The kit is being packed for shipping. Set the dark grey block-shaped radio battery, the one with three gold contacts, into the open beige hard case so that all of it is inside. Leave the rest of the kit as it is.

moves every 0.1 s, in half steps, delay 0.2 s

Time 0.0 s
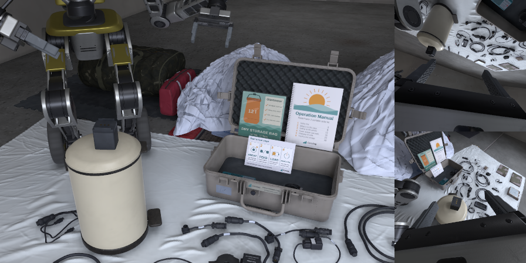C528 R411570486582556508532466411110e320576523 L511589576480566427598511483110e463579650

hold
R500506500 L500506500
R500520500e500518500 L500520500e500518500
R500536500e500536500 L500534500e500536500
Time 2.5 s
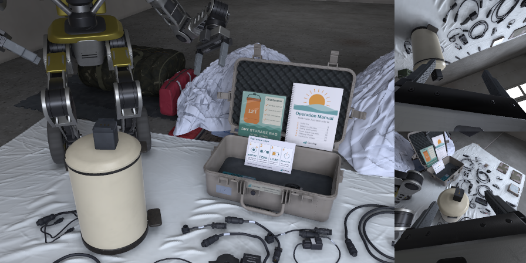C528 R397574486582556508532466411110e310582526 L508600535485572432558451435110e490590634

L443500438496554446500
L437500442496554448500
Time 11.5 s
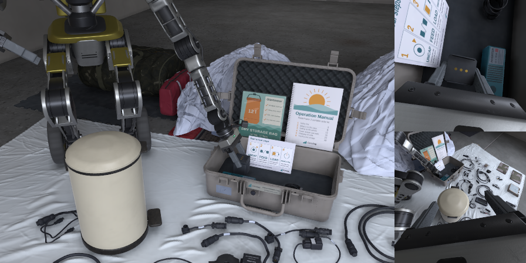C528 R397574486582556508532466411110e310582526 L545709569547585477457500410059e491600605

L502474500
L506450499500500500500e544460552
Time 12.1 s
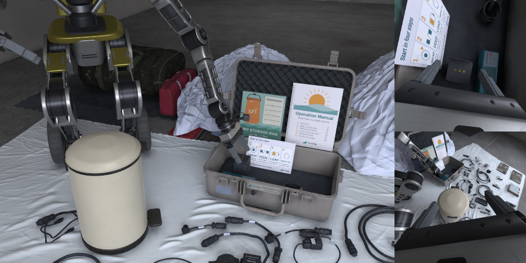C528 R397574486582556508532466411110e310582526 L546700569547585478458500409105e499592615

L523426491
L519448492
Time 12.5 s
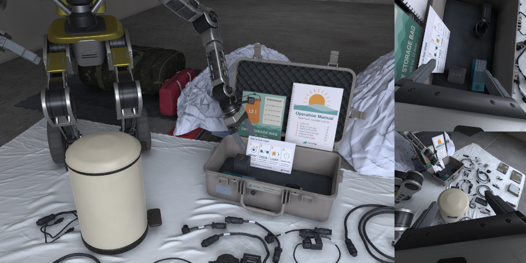C528 R397574486582556508532466411110e310582526 L550682567547586478457500410110e510578623

Le510490495
hold
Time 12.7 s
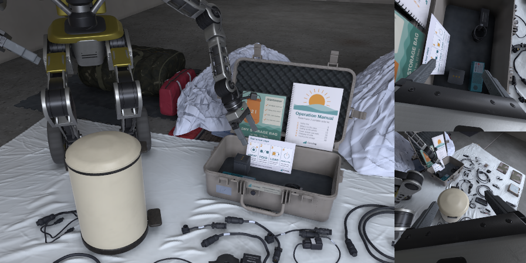C528 R397574486582556508532466411110e310582526 L551678567547586478457500409110e512575623

hold
hold
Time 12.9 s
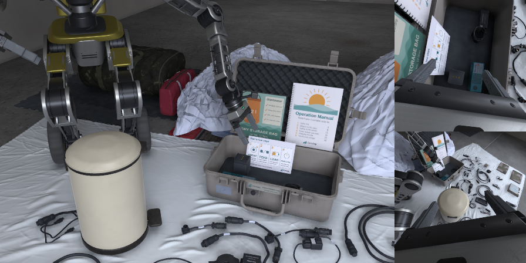C528 R397574486582556508532466411110e310582526 L552677567547586478457500409110e514574622

hold
hold
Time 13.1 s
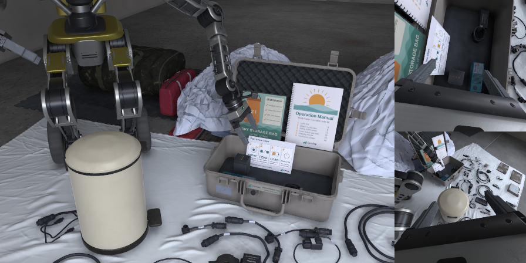C528 R397574486582556508532466411110e310582526 L552678567547586478457500409110e514574622

hold
hold
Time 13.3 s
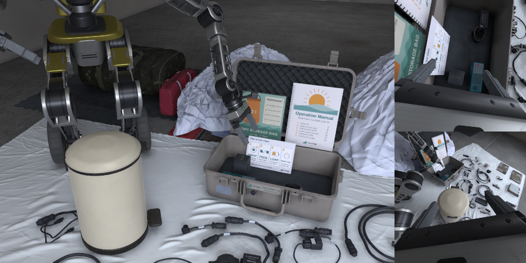C528 R397574486582556508532466411110e310582526 L552678567547586478457500410110e514574622

hold
hold
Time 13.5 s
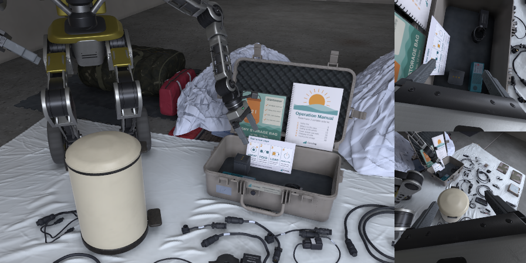C528 R397574486582556508532466411110e310582526 L552678567547586478457500410110e514574622

hold
hold
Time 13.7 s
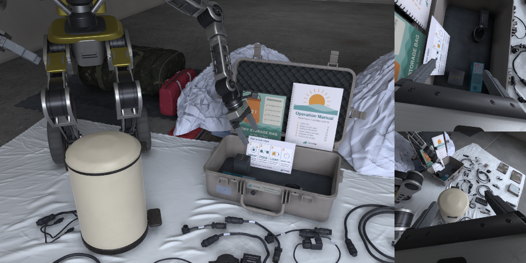C528 R397574486582556508532466411110e310582526 L552678567547586478457500410110e514574622

done
